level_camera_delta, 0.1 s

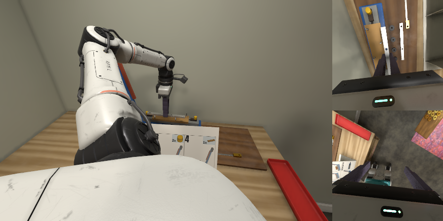R 372 106 -94, 0 100 0, 18 0 -98, 128. L -1 421 642, 0 100 0, -18 0 -98, 14. Base. Head 80 32. Camera 566, 0 53 85, 100 0 0

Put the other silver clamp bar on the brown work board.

R499500500500500500500 L459525470499500500486 B500500500
